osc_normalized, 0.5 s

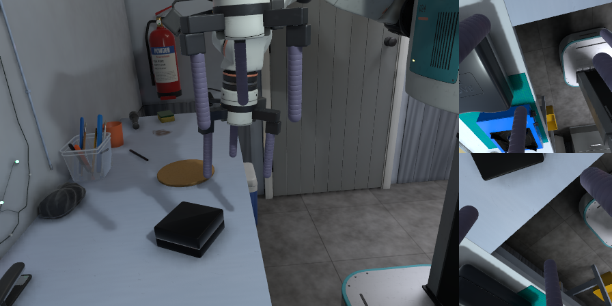R 623 195 177, 11 0 -99, 3 -100 1, 116. L 609 368 339, 0 0 -100, 0 -100 0, 116. Camera 644 812 465, -1 -92 -39, -100 4 -7

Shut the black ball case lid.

done
